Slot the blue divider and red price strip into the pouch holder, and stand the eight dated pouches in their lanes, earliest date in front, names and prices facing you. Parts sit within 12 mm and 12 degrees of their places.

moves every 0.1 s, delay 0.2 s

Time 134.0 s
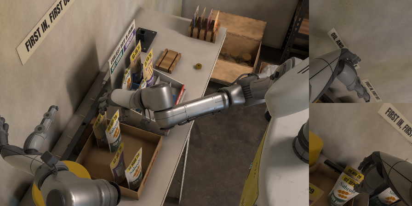C552 R463770446468594511411467532048t513519634i525583635m507583636r489583631e585747456 L432662368490498600597476509104t509510633i525388635m507387635r489387631e470722261

hold
hold
R501492499t501505500i500497500m500496500r500496500
R502484500t501508500i500493500m500493500r500493500
R504479501501500500500t502511500i500490500m500490500r500490500
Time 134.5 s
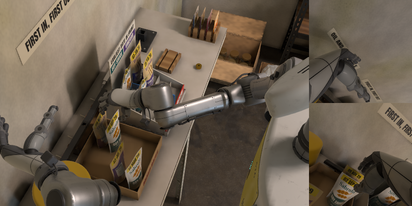C552 R463769446469594511411467532048t513519634i525583635m507583636r489583631e585746457 L432662368490498600597476509104t509510633i525388635m507387635r489387631e470722261

R507478504501500501500t502511500i500489500m500489500r500489500
R517482511501500503500t502510500i500489500m500489500r500489500
R528487518502500504500t502510500i500489500m500489500r500489500
R541491527503500506500t500502499i500498499m500499499r500494500e551486511
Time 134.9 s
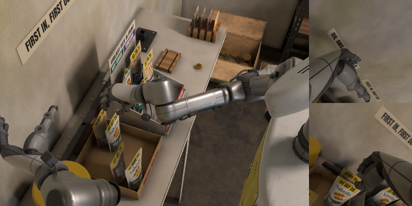C552 R465761448467594511412465532024t515531634i525571636m507571636r489571631e588743460 L432662368491498600597476509104t509510633i525388635m507387635r489387631e470722261

R549493533503500508500t500505499i499496499m500498499r500496500
R553497535503500508500t500500501i500497500m500497500
R552504535503500508500t500502501i500497501
R543515529503500507500t500499500i500501500m499500500
